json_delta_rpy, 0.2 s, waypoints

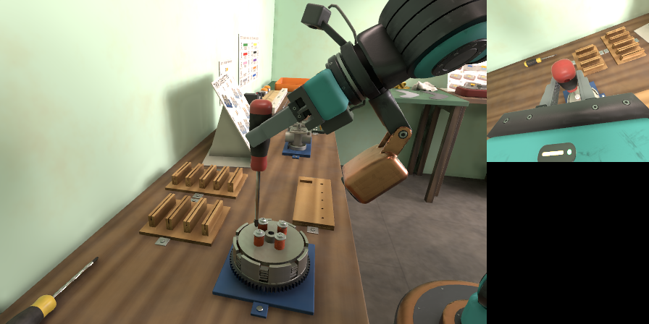R 644 376 253, 80 -1 -60, -1 -100 0, 33. Camera 533 744 371, 32 -86 -39, -93 -36 1

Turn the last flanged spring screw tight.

{"arm": {"position": {"x": 0.1, "y": -1.9, "z": 0.4}, "grip": 0.00}}
